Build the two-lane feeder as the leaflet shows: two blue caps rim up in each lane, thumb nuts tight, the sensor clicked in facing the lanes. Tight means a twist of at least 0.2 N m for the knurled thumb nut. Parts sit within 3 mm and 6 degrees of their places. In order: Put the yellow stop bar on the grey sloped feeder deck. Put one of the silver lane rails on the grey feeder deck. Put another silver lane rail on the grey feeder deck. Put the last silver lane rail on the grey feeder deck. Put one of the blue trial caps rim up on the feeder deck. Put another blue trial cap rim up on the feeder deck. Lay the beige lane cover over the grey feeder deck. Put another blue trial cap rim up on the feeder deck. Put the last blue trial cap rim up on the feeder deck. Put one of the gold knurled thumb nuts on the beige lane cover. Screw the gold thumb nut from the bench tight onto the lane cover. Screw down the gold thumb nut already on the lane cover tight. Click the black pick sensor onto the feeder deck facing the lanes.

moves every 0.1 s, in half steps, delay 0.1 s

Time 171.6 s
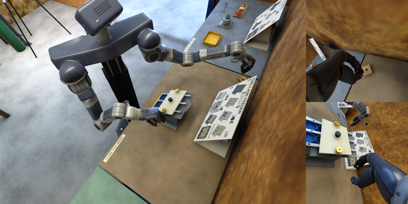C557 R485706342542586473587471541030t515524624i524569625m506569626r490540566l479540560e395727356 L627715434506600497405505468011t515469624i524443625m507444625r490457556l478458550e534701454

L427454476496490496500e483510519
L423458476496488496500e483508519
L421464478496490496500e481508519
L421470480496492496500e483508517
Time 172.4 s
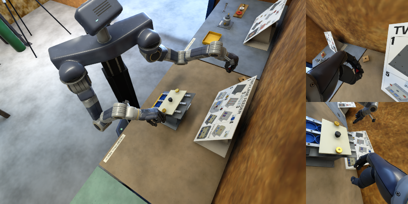C557 R485706342542586473587471541030t515524624i524569625m506569626r490540566l479540560e395727356 L598702426515599494411510455011t515469624i524443625m507444625r490457556l478458550e526705461

L462492494e496502506
L478496497498498500500e498500502
L490496499
hold
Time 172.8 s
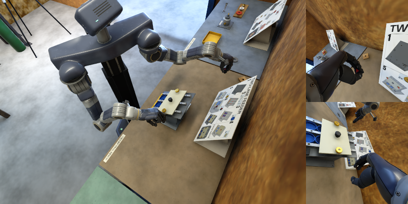C557 R485706342542586473587471541030t515524624i524569625m506569626r490540566l479540560e395727356 L592701425516598492412510453011t515469624i524443625m507444625r490457556l478458550e524706463

hold
hold
B498498504
B496495511
B492491519
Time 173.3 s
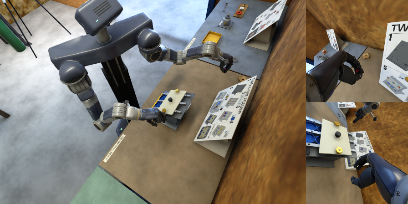C557 R486706342542587473586471541030t515524624i524569625m506569626r490540566l479540560e395727356 L592701426516598492413510453011t515469624i524443625m507444625r490457556l478458550e524706463

L494496504500500500500 B488487527
B485483536
B483480544
B480476550
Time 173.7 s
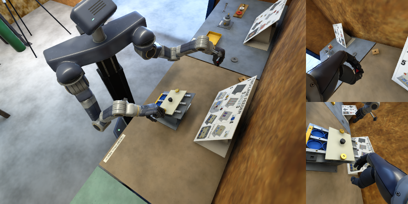C557 R484706350545586477582471549030t515524624i524569625m506569626r490540566l479540560e393727356 L582701444516599494417510445011t515469624i524443625m507444625r490457556l478458550e514706473

Li498509497m499509496 B478473556
B476470563
B473467568
B471465572
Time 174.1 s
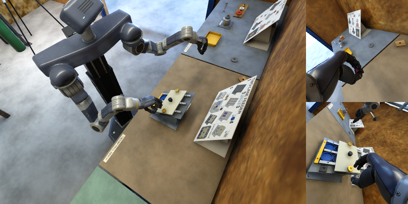C557 R480706367548587487570471565030t515524624i524569625m506569626r490540566l479540560e389727354 L557701479517599497430510429011t515469624i523443625m507443625r490457556l478458550e481706495

B471464576
B470462579
B469461581
B469460582
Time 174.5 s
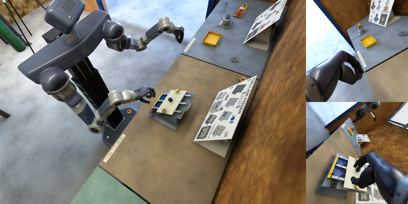C557 R471706386550587498553471580030t515524624i524569625m506569626r490540566l479540560e386727351 L518701513517599501449510414011t515469624i523443625m507443625r490457556l478458550e441706510

B469460582
B469461581
B469462579
B470463576
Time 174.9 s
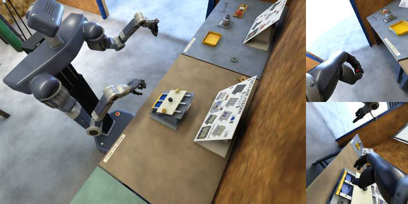C557 R456706402549586511532471590030t515524624i524569625m506569626r490540566l479540560e383727347 L471701536516598505472510405011t515469624i523443625m507443625r490457556l478458550e397706515

B472465573
B474467569
B475469564
B477472559
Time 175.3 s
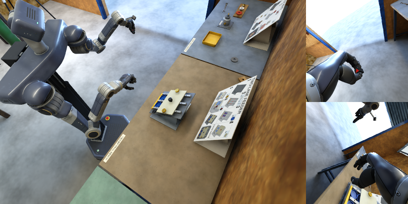C557 R441706412546586521512471595030t515524624i524569625m506569626r490540566l479540560e381727343 L428701547515598509493510401011t515469624i523443625m507443625r490457556l478458550e360706510

B479475553
B482479545
B485482538
B488486530
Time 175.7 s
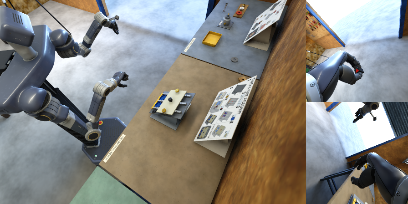C557 R430706418542586527498471596030t515524624i524569625m506569626r490540566l479540560e381727341 L397701549514598511507510401011t515469624i523443625m507443625r490457556l478458550e336706503

B491490522
B494494513
B497497506
hold
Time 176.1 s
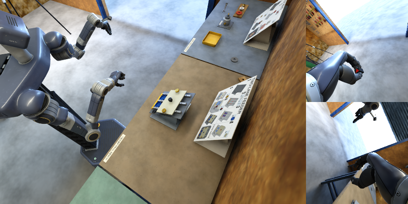C557 R426706419541586529494471595030t515524624i524569625m506569626r490540566l479540560e381727340 L388701548513598512512510401011t515469624i523443625m507443625r490457556l478458550e328706500

hold
hold
hold
hold
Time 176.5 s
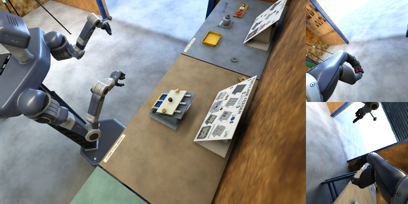C557 R427706419541586529494471595030t515524624i524569625m506569626r490540566l479540560e380727340 L388701549513599511511510401011t515469624i523443625m507443625r490457556l478458550e328706500

hold
hold
hold
R499488480500502500500 L509504482
R498474458500506502500 L522512463
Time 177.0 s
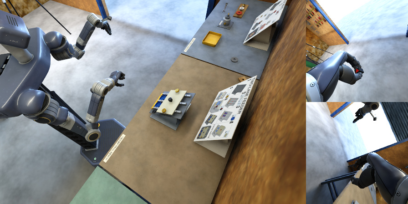C557 R427706419541587529494471595030t515524624i524569625m506569626r490540566l479540560e381727340 L388701548513598512512510401011t515469624i523443625m507443625r490457556l478458550e329706499

R506464430500518504500 L541524438500502498500
R515462407498528508500 L556532419498506498500e529524484
R520462393498536508500 L563536407496508498500e533522484
R522464389498538508500 L565538403496508496500e539524480
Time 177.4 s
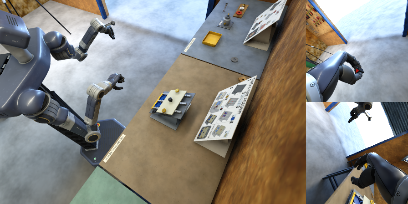C557 R429699402542588522510471595030t515524624i524569625m506569626r490540566l479540560e383726337 L398707534514598510509509401011t515469624i523443625m507443625r490457556l478458550e335711496

R522466391498538508500 L561534401496510496500e541522480
R521468397496536506500 L557524403496510496500e534498504
R521474409496532504500 L549514412496510496500e513442559
R518480425498526502500 L536510428498508498500e508410583
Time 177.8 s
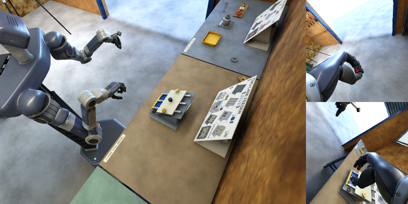C557 R434692379542590509537474589030t515524624i524569625m506569626r490540566l479540560e389723332 L412714513518598507502507400011t515469624i523443625m507443625r490457556l478458550e341708499

R515482435498524500500 L525510437496506498500e520416567
R518484427498526500500 L530508429496506496500e543424550
R527484407498530500500e512484459 L541506408496510496500e576420540
R538486392498536500500e502482432 L550506390494512496500t501479493i499509497e603420525
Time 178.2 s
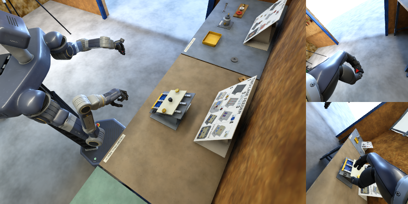C557 R438688363543591500554475581030t515524624i524569625m506569626r490540566l479540560e392720326 L419716497521598505497506400011t515469624i523443625m507443625r490457556l478458550e351690511

R546496388498538498500e489490439 L550504382494512494500e618430504
R552508395496536496500e478504469 L548502382496512494500e621438484
R559526409496536496500e466516494 L546500384496514494500e622436468
R564542427498536494500 L546500384494514494500e619428454
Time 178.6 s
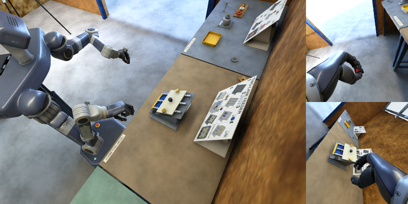C557 R449688339542590487573475563030t515524624i524569625m506569626r490540566l479540560e387720318 L431718471525597500488503401011t515468624i524443626m507443626r490457556l478458550e377676508

R567560445498534492500 L546500384494514492500e613422440
R564566459496530492500 L546498384494514492500e600448425
R556560473496522492500 L544496384494514492500e582484420
R543546482498514494500 L544496384496516492500e571504416
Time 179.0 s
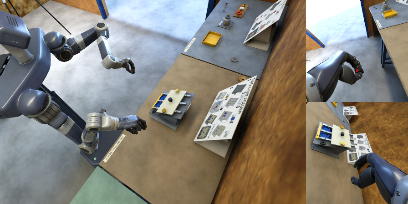C557 R463701327541588476585472544030t515524624i524569625m506569626r490540566l479540560e378726323 L441718446530595494478501403011t515468624i524443626m507443626r490457556l478458550e399665492

R529530488 L544498384497516490500e561510413
R516518493 L544500384497518488500e551506415
R504508498498500498500 L544502384497518488500e543504414
L544504386497518488500e537502410
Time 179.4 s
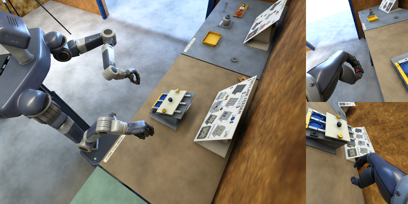C557 R470707324542587474587471541030t515524624i524569625m506569626r490540566l479540560e376727325 L452718420536593488466501406011t515468624i524443626m507443626r490457556l478458550e411666472

L546504386497518488500e529504413
L550508388497518486500e521510413
L550514392497518486500e513518415
L545520404499514488500e506518420
